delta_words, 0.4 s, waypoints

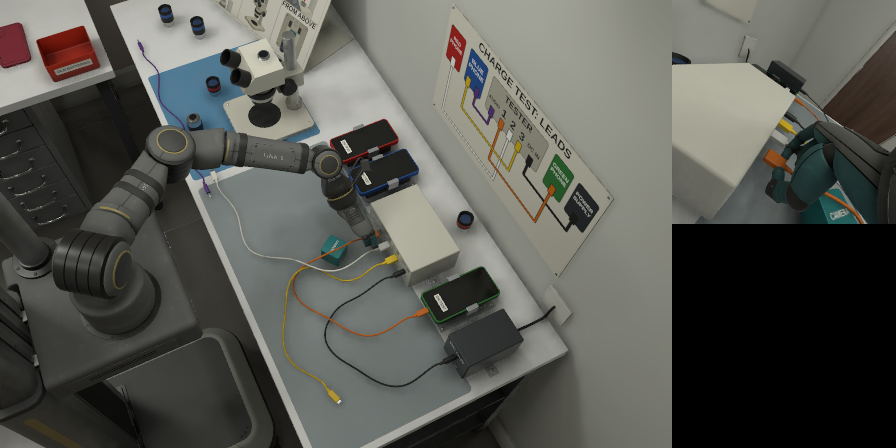R 75 1262 686, 24 97 3, 39 -7 -92, 6, tips 15 26 90, 15 50 92, 5 38 53. Base. Camera 1300, 0 87 50, 100 0 0

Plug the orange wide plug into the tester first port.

R right 4 away 2 tipaway 0 close 6t501507497i501494497m500500500 B501500500
